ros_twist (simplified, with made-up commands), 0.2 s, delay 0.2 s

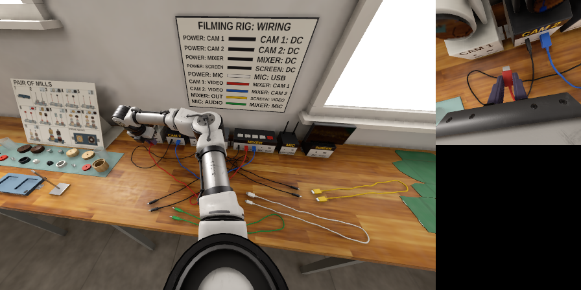R 762 417 940, 35 -3 -94, -6 -100 1, 19. Base. Camera 251 10 1461, 71 8 -70, 12 -99 0

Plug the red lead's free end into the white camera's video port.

twist: {linear: {x: 0.057, y: 0.026, z: -0.082}, angular: {x: 0.02, y: 0.00, z: 0.07}}
gripper: {position: 0.000}
cmd_vel: {linear: {x: 0.000, y: 0.000}, angular: {z: 0.00}}
